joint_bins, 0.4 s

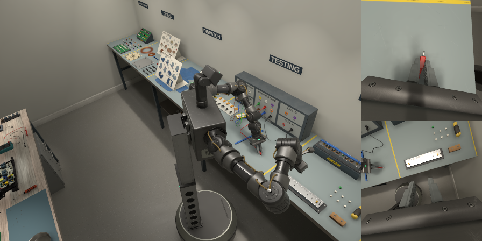R joints 126 76 -102 132 -79 10 130, 435 -396 410, 38 20 -91, 34 -94 -6, 30. L joints 72 20 -122 89 -24 -8 70, 477 55 17, 6 -47 -88, -99 -14 0, 11. Torso joints 917. Base. Camera -176 -1070 1499, 6 75 -66, 97 -19 -12

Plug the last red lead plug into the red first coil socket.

128 128 128 128 128 128 128 69 140 134 135 146 114 120 147 0 128 128 128 128
